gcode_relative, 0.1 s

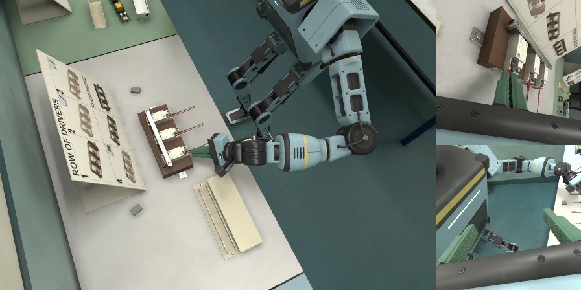R 367 -78 349, -44 82 -35, 89 44 -10, 110. L 565 332 49, 62 -57 -54, -4 -71 71, 2. Base. Camera 772 706 1005, -27 -34 -90, -88 46 9

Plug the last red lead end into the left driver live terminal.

T2 G91 G1 X2.9 Y-0.2 Z0.3 A0.0 B0.0 C0.0 S0.0
